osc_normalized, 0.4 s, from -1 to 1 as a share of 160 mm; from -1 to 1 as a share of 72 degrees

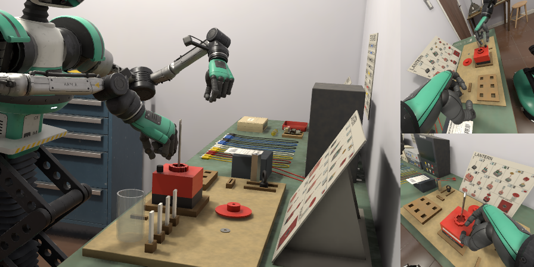R 435 -85 153, -10 44 -89, 97 24 1, 12, tips 15 28 124, 15 66 125, 7 43 74, -10 40 66, -21 38 58. L 465 283 237, -15 -8 -99, -46 89 0, 16, tips 17 -25 107, 17 -69 108, 6 -44 74, -10 -40 66, -21 -39 60. Base. Camera 800 -1215 438, -23 95 -19, 97 24 4

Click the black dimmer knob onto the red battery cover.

[-0.061, -0.009, 0.007, -0.168, -0.036, -0.001, 0.75, 0.000, 0.000, 0.000, 0.000, 0.000, 0.000, 0.000, 0.000, 0.000, 0.000, 0.000, 0.000, -0.002, 0.006, 0.005, 0.000, 0.000, 0.000, 0.000, 0.000, 0.000, 0.66, 0.000, 0.000, 0.000, 0.000, 0.000, 0.000, 0.000, 0.000, 0.000, 0.000, 0.000, 0.000, 0.000, 0.000, 0.000, 0.000, 0.000, 0.000]
